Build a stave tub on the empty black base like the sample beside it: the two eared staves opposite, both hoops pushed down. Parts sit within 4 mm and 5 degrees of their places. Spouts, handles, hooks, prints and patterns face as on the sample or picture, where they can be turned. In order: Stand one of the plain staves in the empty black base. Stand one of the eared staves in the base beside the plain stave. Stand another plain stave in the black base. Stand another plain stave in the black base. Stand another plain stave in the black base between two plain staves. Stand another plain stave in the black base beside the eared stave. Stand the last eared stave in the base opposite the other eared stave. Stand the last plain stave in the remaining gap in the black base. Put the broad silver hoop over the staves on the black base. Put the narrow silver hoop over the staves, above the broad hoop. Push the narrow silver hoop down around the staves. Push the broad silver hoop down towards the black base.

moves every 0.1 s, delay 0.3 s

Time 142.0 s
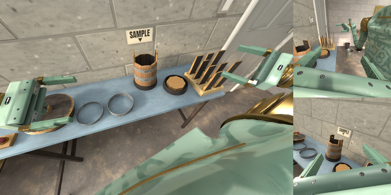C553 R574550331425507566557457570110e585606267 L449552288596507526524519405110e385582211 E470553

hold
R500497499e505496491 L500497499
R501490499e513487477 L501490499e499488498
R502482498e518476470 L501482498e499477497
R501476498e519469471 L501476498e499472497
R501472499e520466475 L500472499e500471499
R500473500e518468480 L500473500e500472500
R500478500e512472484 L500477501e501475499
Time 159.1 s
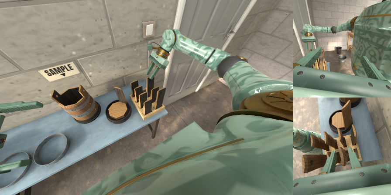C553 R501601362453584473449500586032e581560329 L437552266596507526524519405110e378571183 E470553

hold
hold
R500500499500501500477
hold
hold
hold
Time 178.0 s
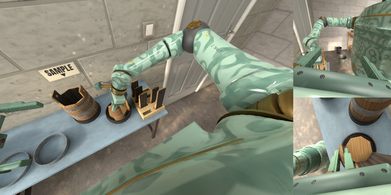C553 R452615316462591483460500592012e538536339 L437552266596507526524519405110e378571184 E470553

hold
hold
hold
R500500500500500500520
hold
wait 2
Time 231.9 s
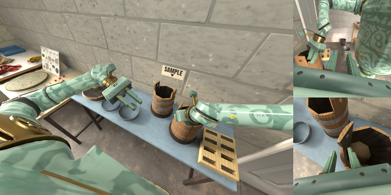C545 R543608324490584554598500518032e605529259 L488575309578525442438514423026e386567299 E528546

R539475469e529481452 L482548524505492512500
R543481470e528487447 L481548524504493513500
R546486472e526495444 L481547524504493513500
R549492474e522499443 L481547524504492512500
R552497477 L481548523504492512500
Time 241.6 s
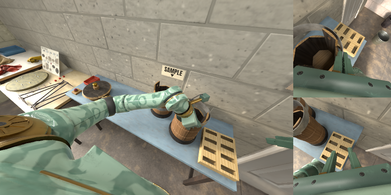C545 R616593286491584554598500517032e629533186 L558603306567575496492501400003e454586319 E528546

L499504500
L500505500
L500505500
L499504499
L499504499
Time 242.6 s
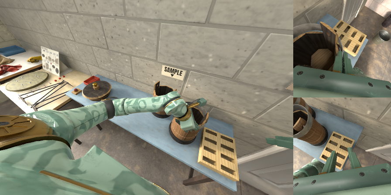C545 R616593286491584554598500517032e629533186 L558609306567575496492501400003e453588317 E528546

L499500500500500500523
hold
hold
L500500500
L500495500500499500500
L499485501500498501500
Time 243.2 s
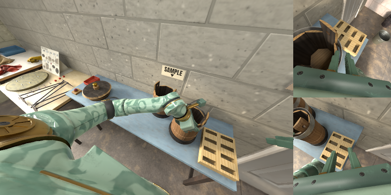C545 R616593286491584554598500517032e629533186 L558609306567574496492501400026e452589317 E528546

L494479503500497501500
L486480507500495501500
L475488514500492501500
L464495521500489502500
L456502525500487503500e460499501
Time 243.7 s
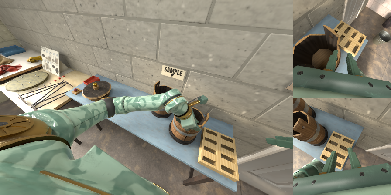C545 R616593286491584554598500517032e629533186 L556603307566575498496501400026e451585320 E528546

L452507527499485503500
L451511528499485503500
L450514529499485503500
L451516529499485503500
L452517529499485503500
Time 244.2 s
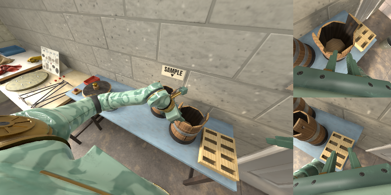C545 R616593286490584554598500517032e629533186 L535603319562578512519501402026e430584319 E528546

L453517530499485503500
L453519530499485503500
L454520530499485503500
L455521530499485503500
L455522531499485503500
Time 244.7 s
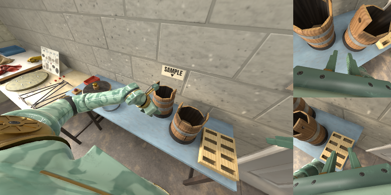C545 R616593286490584554598500517032e629533186 L509612335553581527545500411026e407579312 E528546

L456523530498485502500
L457523530498485502500
L456523530499485502500
L456523530499485502500
L456523529498485502500
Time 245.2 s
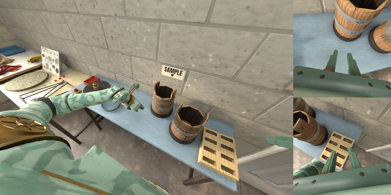C545 R616593286490584554598500517032e629533186 L484624351540584537568500426026e394574305 E528546

L456524529498485502500
L456523529498485502500
L457522527498486502500
L461520525498487501500
L468517521498489501500
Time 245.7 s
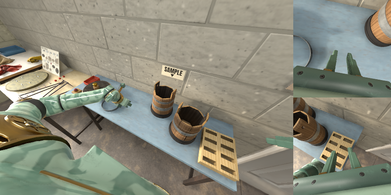C545 R616593286491584554598500517032e629533186 L460637367526586543585500448026e389572301 E528546

L477511515499492501500
L486506508500495501500
L494503502
hold
hold
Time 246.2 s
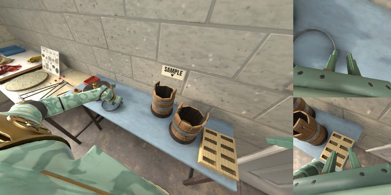C545 R616593286491584554598500517032e629533186 L443646378516588544594500466026e390574301 E528546

L498504500
L495509500
L494511499
L496510499500500499500
L497511500
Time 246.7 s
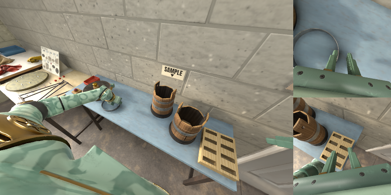C545 R616593286491584554598500517032e629533186 L442648378515588544594500467026e390575300 E528546

L499512500
L500513499
L500511499
L499506500
L500502500
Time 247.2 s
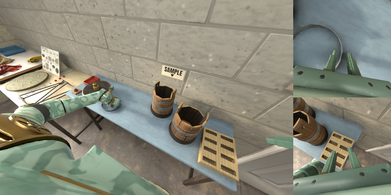C545 R616593286491584554598500517032e629533186 L440654378516588544594499466026e392578299 E528546

hold
L500499500500500500474
hold
hold
hold
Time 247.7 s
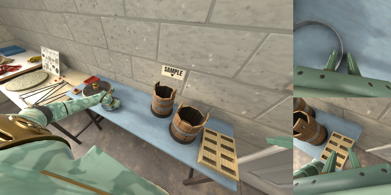C545 R616593286491584554598500517032e629533186 L440657378516588544594499466021e393579299 E528546

L500498499
L505492495
L511483490
L517475485500505501500
L521471481500512501500
L523470480500516500500
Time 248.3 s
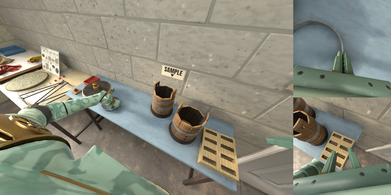C545 R616593286491584554598500517032e629533186 L442654376516588544594499467002e391577299 E528546

L525470480500518499500
L526470481500520500500
L527471481500520500500
L528472480500520500500
L529473480500519500500
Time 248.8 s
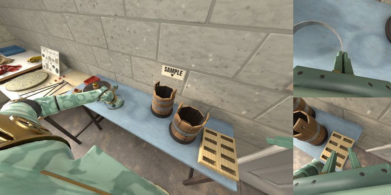C545 R616593286491584554598500517032e629533186 L453639367526588539583500445002e387568300 E528546

L528473481500519500500
L528473481500519499500
L529472481500520499500
L529472480500519500500
L528473480500519500500
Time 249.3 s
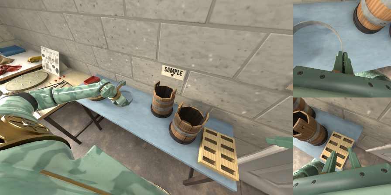C545 R616593286491584554598500517032e629533186 L468625357538588528559500419002e387564304 E528546

L527473480500519500500
L527473481500519500500
L527473481500519500500
L528474480500519500500
L528475480500519500500
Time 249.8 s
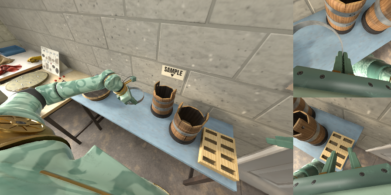C545 R616593286491584554598500517032e629533186 L484610346545588513527500404002e394565310 E528546

L529476480500519499500
L531479480500519499500
L532482479500519500500
L533485480500519500500
L534488480500518499500
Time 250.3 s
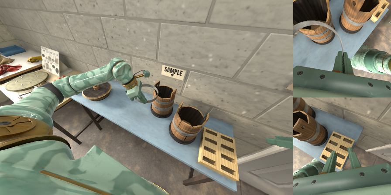C545 R616593286491584554598500517032e629533186 L499597336547588496491500400002e408566320 E528546

L535491480501519499500
L536494480501519499500
L536497481500518500500
L536500482500518500500
L536502483500518499500
